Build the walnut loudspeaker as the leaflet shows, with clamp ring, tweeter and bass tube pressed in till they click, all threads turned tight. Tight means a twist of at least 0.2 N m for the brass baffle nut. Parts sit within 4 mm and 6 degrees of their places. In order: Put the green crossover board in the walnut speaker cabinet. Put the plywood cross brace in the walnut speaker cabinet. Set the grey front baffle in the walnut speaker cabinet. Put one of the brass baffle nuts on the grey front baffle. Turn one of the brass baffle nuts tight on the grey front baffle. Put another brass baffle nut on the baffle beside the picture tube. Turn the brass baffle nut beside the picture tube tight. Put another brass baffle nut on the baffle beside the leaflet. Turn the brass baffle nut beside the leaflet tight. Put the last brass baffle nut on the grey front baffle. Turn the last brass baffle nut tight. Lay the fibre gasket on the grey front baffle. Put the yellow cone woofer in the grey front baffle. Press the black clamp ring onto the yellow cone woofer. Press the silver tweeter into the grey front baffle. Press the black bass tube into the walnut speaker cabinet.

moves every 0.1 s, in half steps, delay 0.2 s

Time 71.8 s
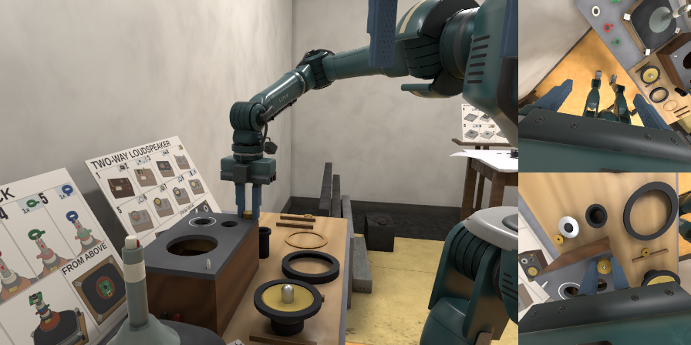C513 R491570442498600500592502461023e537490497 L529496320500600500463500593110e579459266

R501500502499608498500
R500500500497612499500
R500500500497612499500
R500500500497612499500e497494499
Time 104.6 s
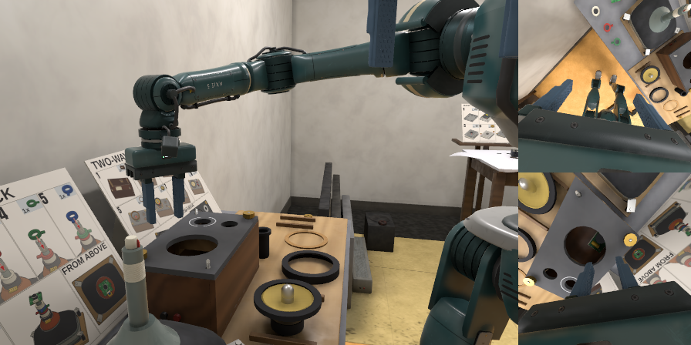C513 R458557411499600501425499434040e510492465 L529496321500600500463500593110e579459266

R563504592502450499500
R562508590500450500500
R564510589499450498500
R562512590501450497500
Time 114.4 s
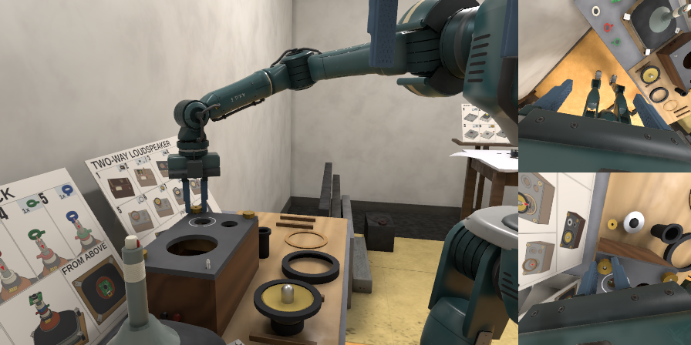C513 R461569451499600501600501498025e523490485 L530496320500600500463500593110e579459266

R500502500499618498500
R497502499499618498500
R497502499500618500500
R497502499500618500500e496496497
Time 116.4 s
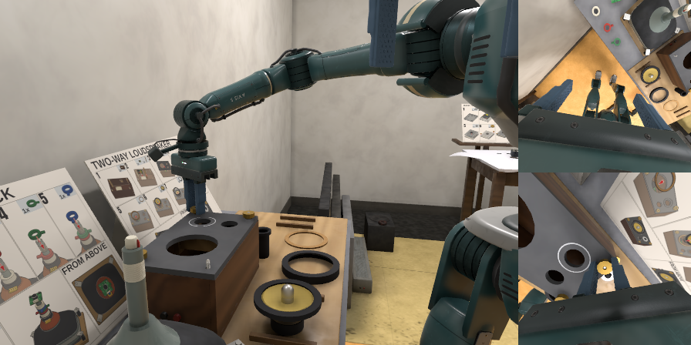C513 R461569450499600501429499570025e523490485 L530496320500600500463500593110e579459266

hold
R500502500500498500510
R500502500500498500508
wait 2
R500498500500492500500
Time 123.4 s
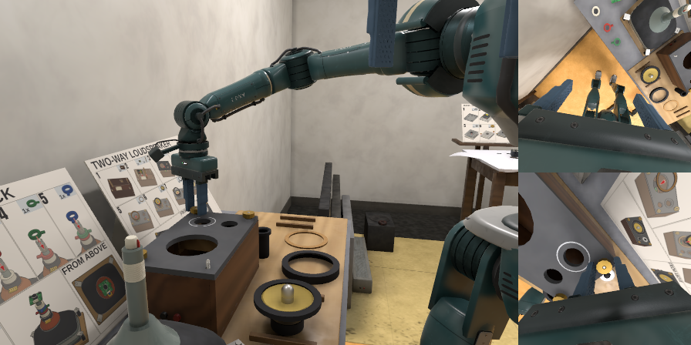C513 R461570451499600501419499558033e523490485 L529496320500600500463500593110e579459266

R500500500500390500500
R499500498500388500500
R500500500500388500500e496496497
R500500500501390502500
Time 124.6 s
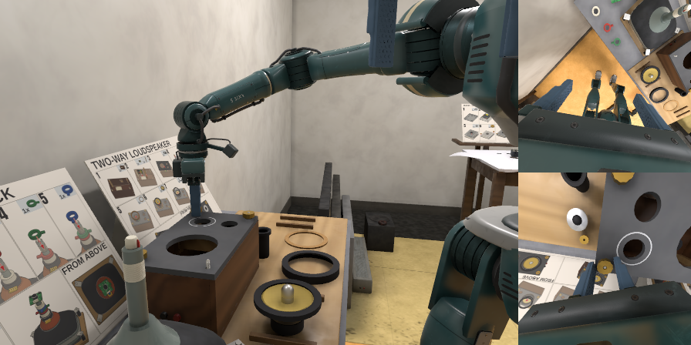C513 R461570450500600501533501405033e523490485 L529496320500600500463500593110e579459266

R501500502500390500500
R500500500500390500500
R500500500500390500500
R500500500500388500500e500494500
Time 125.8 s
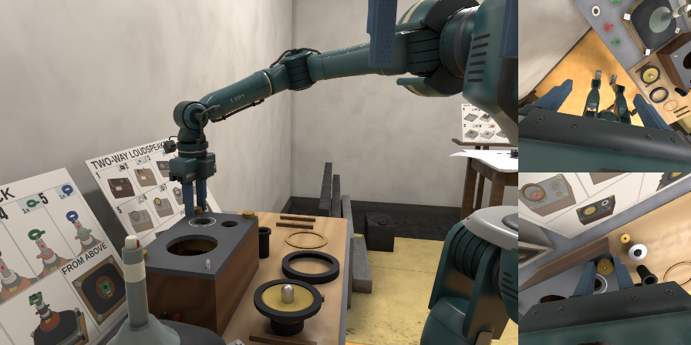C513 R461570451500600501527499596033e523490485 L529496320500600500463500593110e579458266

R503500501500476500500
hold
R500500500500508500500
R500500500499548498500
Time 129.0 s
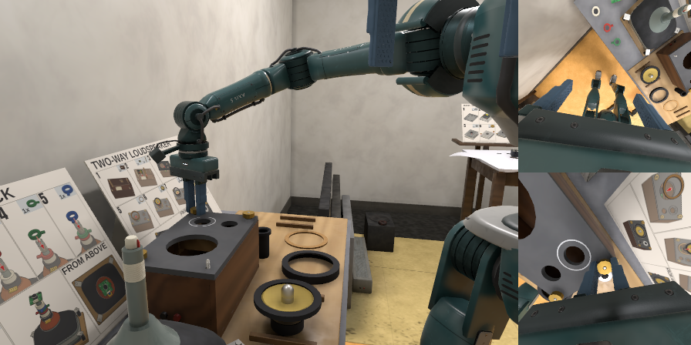C513 R461570450499600501427499568023e523490485 L529496320500600500463500593110e579459266

hold
R501500502500500500510
hold
hold
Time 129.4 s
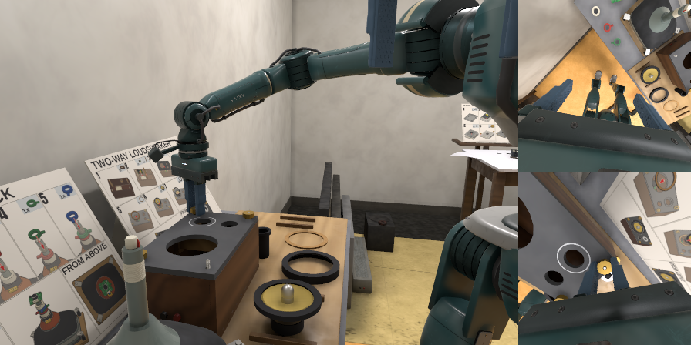C513 R461570450499600501429499570028e523490485 L529496320500600500463500593110e579459266

hold
R499500498499490498500
R500500500500450500500
R500500500500408500500
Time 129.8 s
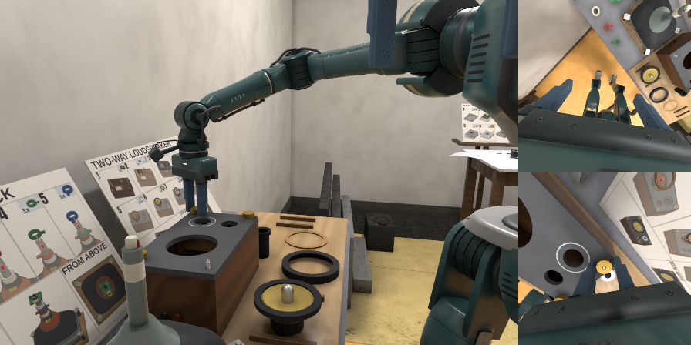C513 R461570451500600501427499568033e523490485 L529496320500600500463500593110e579459266

R500500500500390500500
R499500498500386500500
R500500500500384500500e500496500
R500500500500386500500
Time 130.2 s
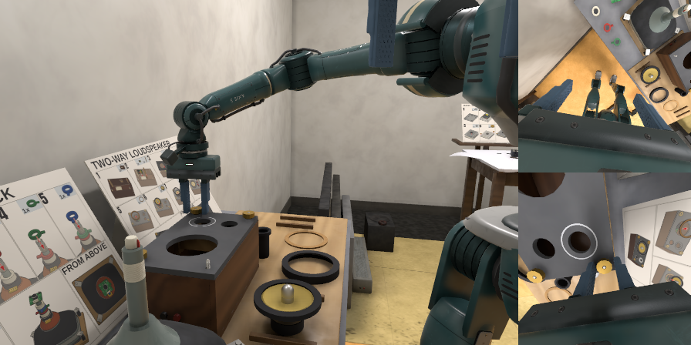C513 R461570450500600501401500487033e523490485 L529496320500600500463500593110e579459266

R500500500498386501500
R500502500500386500500
R500500500501386502500
R500498500498386501500e497494499
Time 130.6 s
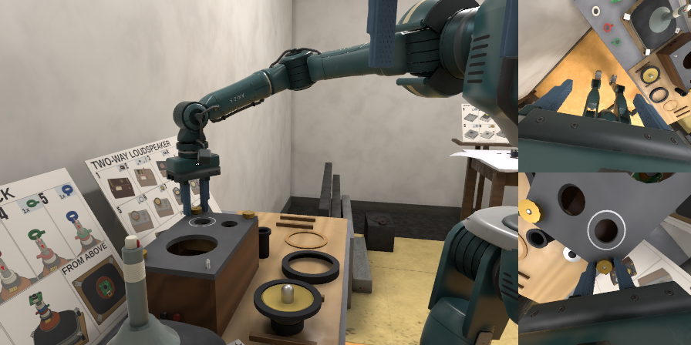C513 R461570450500600501446501416033e523490485 L529496320500600500463500593110e579459266

R500500500500384500500
R499500498500386500500
R500500500498386501500
R500500500498384501500
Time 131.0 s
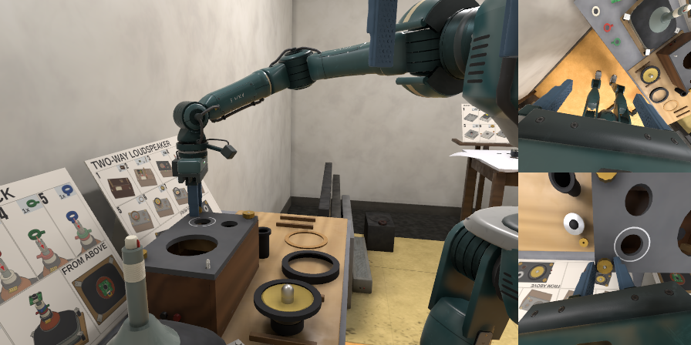C513 R461570450500600501520501402033e523490485 L529496320500600500463500593110e579459266

R501500502500386500500
R500500500500384500500
R500500500500384500500e500494500
R500500500500394500467
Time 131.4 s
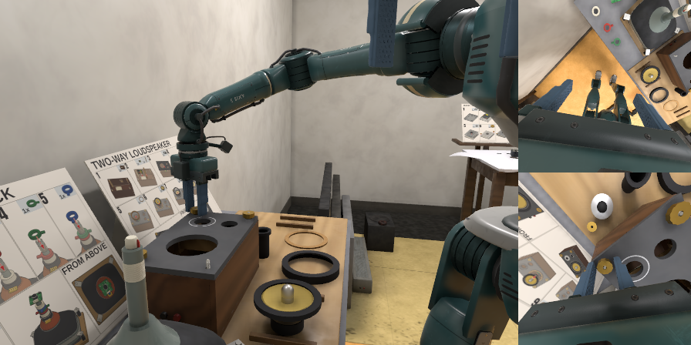C513 R461570451500600501593500462033e523490485 L529496320500600500463500593110e579459266

R499500498498434501500
R500500500500478500500
hold
R498500501500508500500
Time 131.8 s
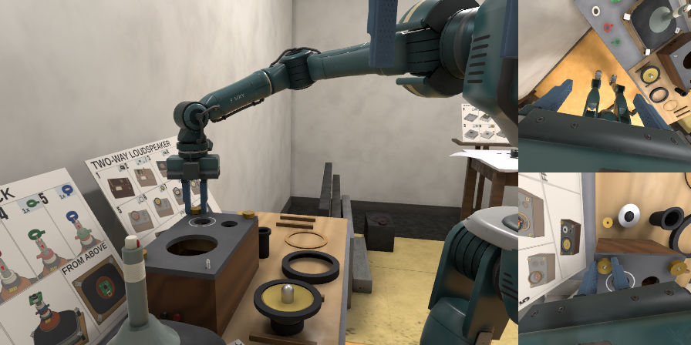C513 R461570450500600501600500502023e523490485 L530496320500600500463500593110e579459266

R498500501500548500500
R498500501500590500500
R498500501500606500500
R498500501500612500500
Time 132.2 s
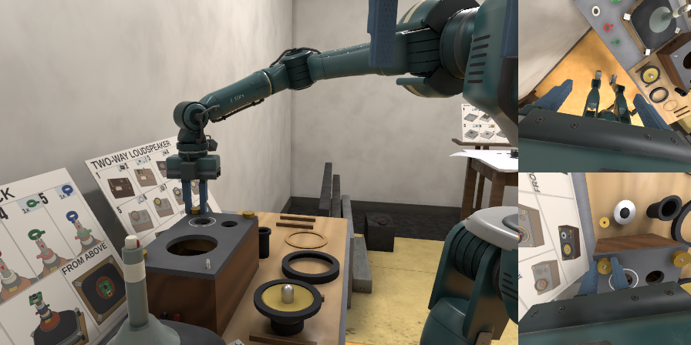C513 R461570450500600501595500468023e523490485 L530496320500600500463500593110e579459266

R498500501500612500500
R498500501500610500500e500494500
R500500500500610500500
R500500500500612500500
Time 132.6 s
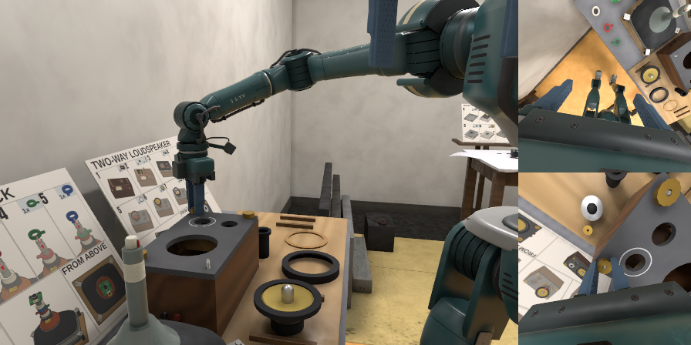C513 R461570450499600501529501404023e523490485 L530496320500600500463500593110e579459266

R500500500500610500500
R500500500499610498500
R500500500499610498500
R500500500500608500500e494496496
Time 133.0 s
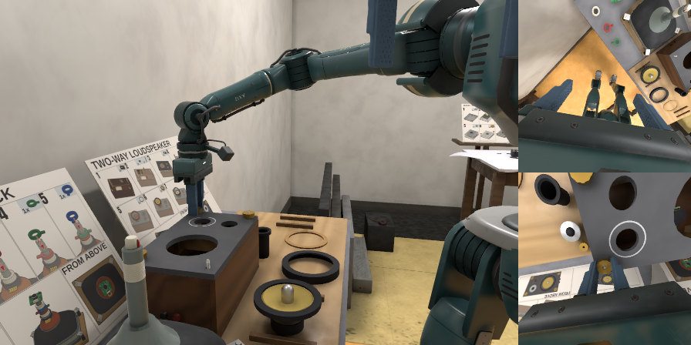C513 R461570450499600501457501410023e523490485 L529496320500600500463500593110e579459266

R500500500500594500500
R500500500500576500500
R500500500499556498500
R500500500499540498500
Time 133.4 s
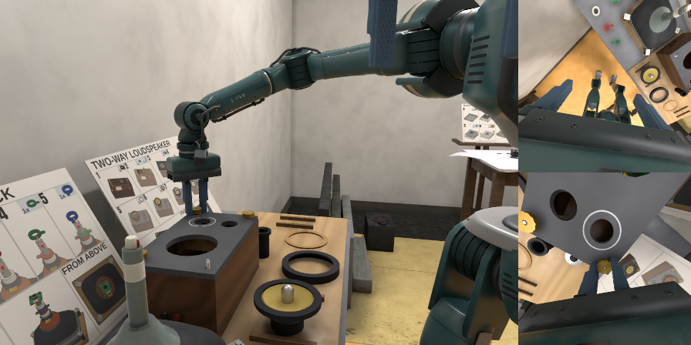C513 R461570450499600501407500463023e523490485 L529496320500600500463500593110e579459266

R500500500500524500500
hold
hold
R500500500500502500511
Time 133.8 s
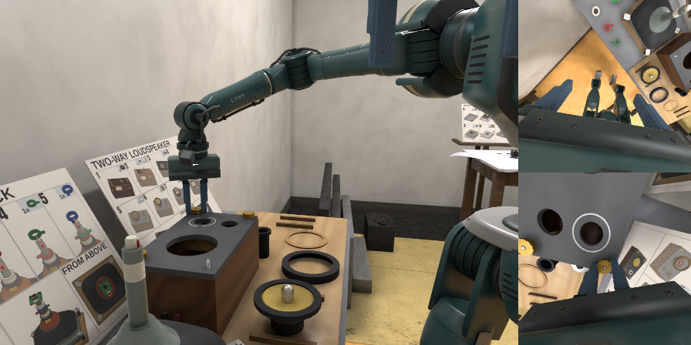C513 R461570450500600501403500476023e523490485 L529496320500600500463500593110e579459266

hold
hold
hold
hold
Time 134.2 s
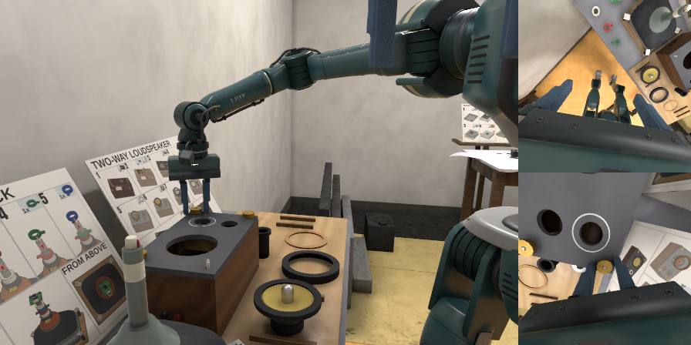C513 R461570451500600501403500477034e523490485 L529496320500600500463500593110e579459266

hold
R499480503500490500500
R500460504499474498506
R502462508494444496500
R503476512491414495500
R503488514489402496500
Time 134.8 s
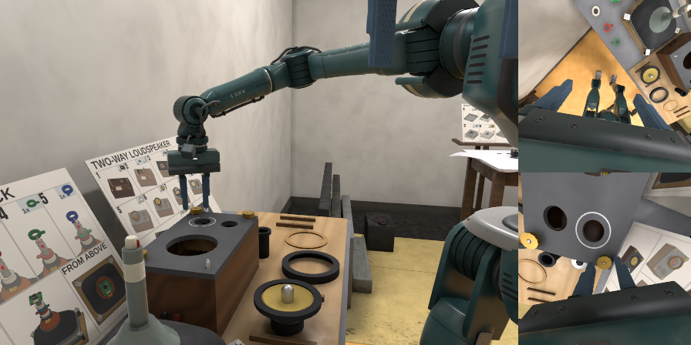C513 R461565451501600500407501463040e524488486 L529496320500600500463500593110e579459266

R503494516487400497500
R503496516487400500500
R503500516485398501500e500496500
R503504514484400503500
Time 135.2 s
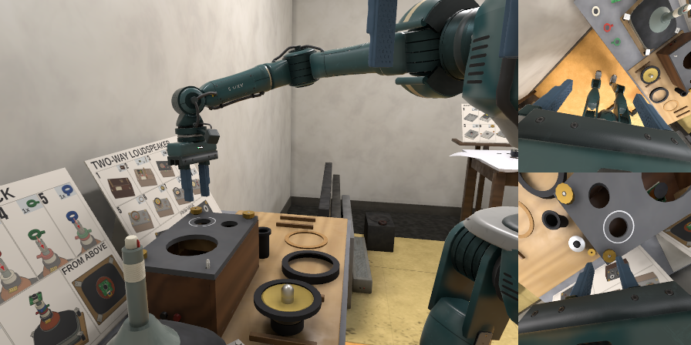C513 R462562454506600494456497410040e525489487 L529496320500600500463500593110e579459266

R502506513482400504500
R503508516480398505500
R503510514479400508500
R503514516478400509500
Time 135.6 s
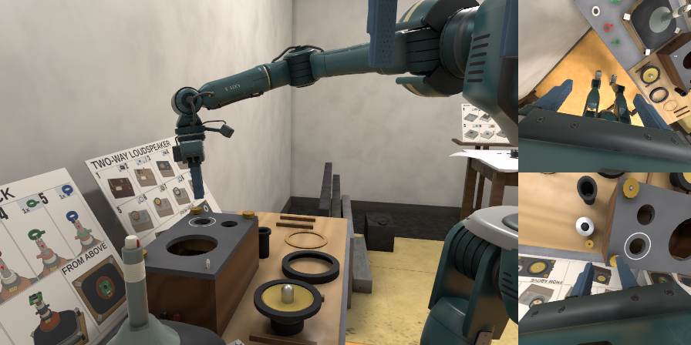C513 R463563458512599488530485406040e525489487 L529496320500600500463500593110e579459266

R503516514476400510500
R503520514475402512500
R503526516473402513500
R503534514471404514500
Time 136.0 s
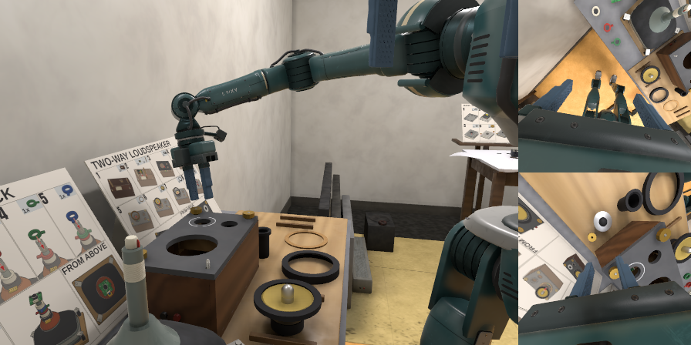C513 R464567461518597482591476465040e525492486 L529496320500600500463500593110e579459266

R503542514472404516500
R503558514470404517500
R501572515470412517500
R500576509478436513500
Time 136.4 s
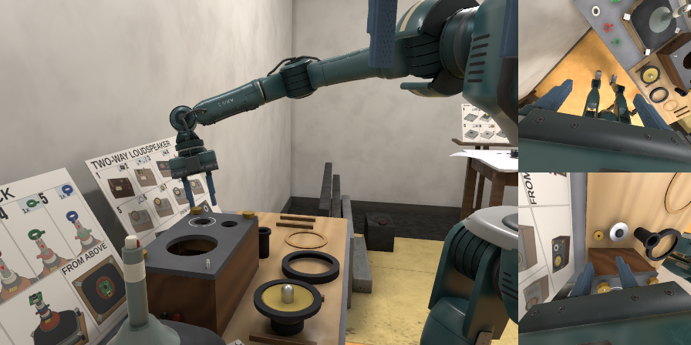C513 R465574464523594477594485531040e522498481 L529496320500600500463500593110e579459266

R501572506485460510500
R499552503494480505500
R498534501499492503500
R498516501
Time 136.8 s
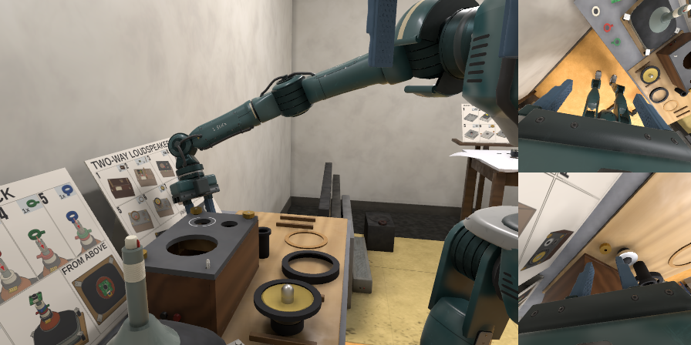C513 R465590466527592473573499569040e518508471 L529496320500600500463500593110e579459266

hold
R501500502
hold
hold
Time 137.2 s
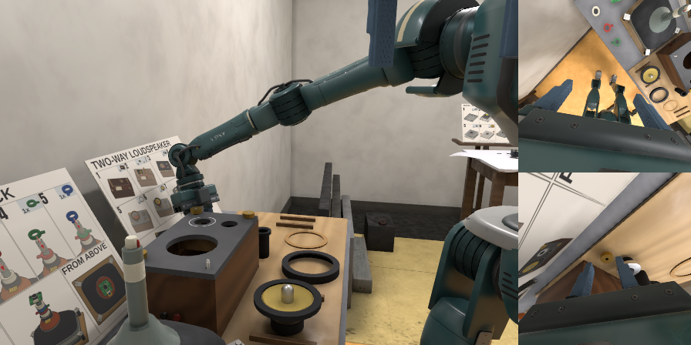C513 R465593466527592473571500570040e517510469 L529496320500600500463500593110e579459266

hold
R498500501500500500492
hold
R499500498
hold
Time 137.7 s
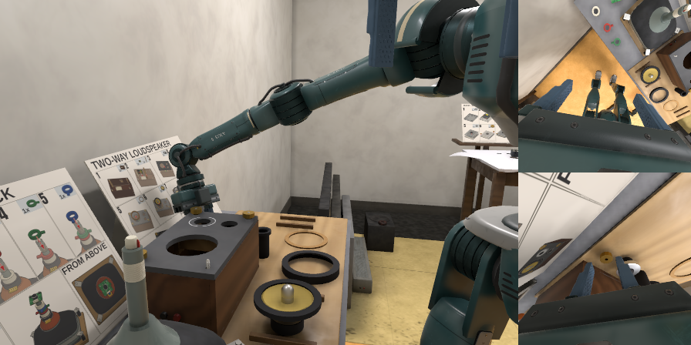C513 R465593467527593473571499570033e517510469 L529496320500600500463500593110e579459266

hold
hold
R511510495
R521520492
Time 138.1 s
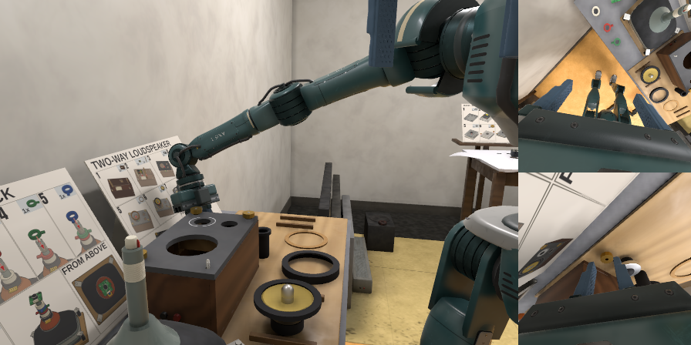C513 R465593466527593473571499570032e517510469 L529496320500600500463500593110e579459266

R515526495
R505524497
R502520499
R500516500
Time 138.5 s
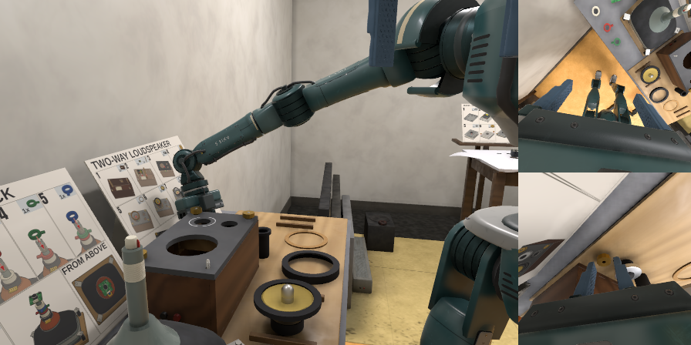C513 R468598465527593473571499570032e519512470 L529496321500600500463500593110e579459266

hold
hold
R500500500501500502500
hold
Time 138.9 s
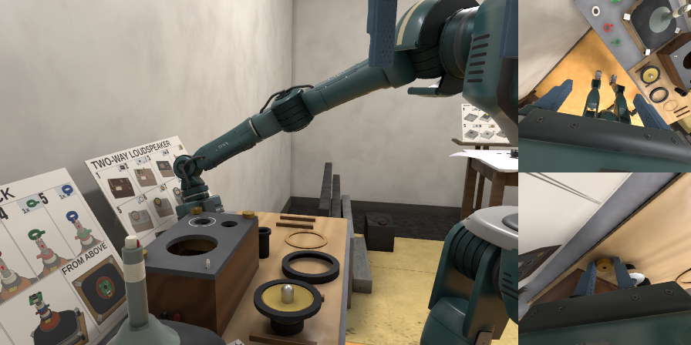C513 R468600465527592473571499570032e518513468 L529496320500600500463500593110e579459266

hold
R500500500500500500468
hold
hold
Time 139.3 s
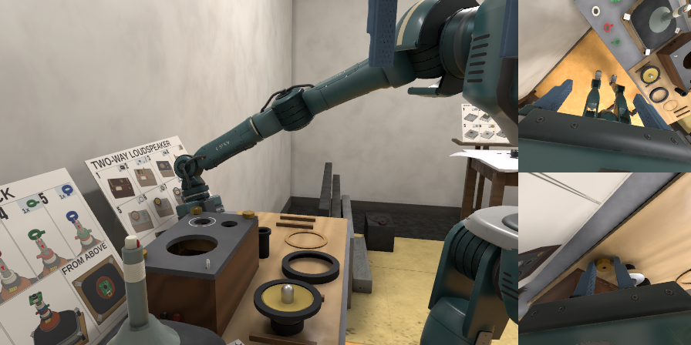C513 R468600465526593474571500570031e519513469 L529496320500600500463500593110e579459266

hold
hold
hold
R498478501
R500454500e504460540
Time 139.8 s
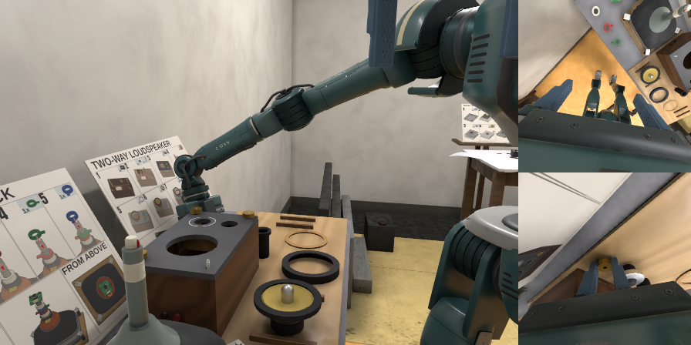C513 R468600465526593474571500570024e519513469 L529496320500600500463500593110e579459266

R501424502
R504404498
R503392492
R503392483499498498500
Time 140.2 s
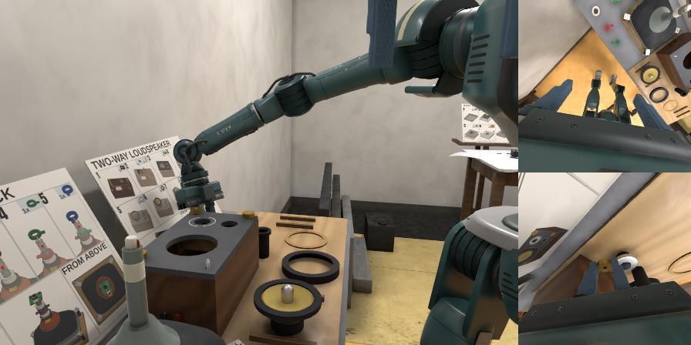C513 R468585465526593474571500570024e522502480 L529496320500600500463500593110e579459266

R504398467
R507406450499496498500
R508420429
R507438414499496498500
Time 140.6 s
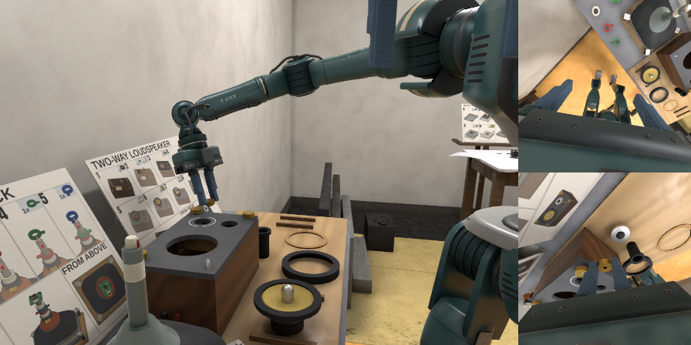C513 R469560456526593474570500571024e525492487 L529496320500600500463500593110e579459266

R509458404500494500500
R510472397500494500500
R510486393500494500500e469498464
R510496393500494500500e465500457
